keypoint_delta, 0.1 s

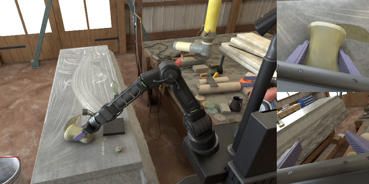R 690 690 1148, -83 24 50, 53 10 84, 110. L -331 795 790, -70 70 14, 20 0 98, 66. Camera 1052, -1 56 83, 100 1 0

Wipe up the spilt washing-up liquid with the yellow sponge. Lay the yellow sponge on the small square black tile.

R499500500 L494492468500502493502501502
